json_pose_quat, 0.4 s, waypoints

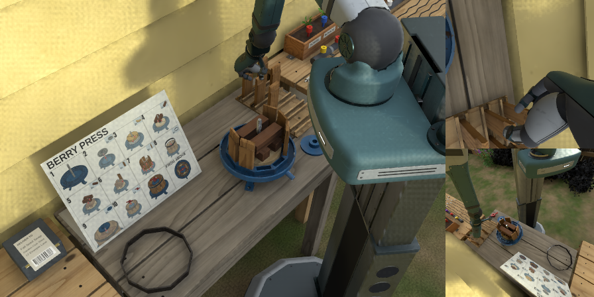R 183 -523 173, -47 -24 -85, 84 -43 -35, 15, tips 15 26 124, 15 68 125, 6 44 74. Base. Camera 401 710 1153, -6 -68 -73, -100 9 -1
{"arm": {"position": [0.183, -0.523, 0.173], "rotation": [0.034, -0.798, -0.535, 0.274], "gripper": 0.015, "thumb": [0.015, 0.026, 0.124], "index": [0.015, 0.068, 0.125], "middle": [0.006, 0.044, 0.074]}, "base": [0.000, 0.000, 0.000]}

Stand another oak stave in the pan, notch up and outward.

{"arm": {"position": [0.154, -0.579, 0.152], "rotation": [-0.074, -0.915, -0.335, 0.212], "thumb": [0.015, 0.026, 0.125], "index": [0.015, 0.067, 0.125]}}
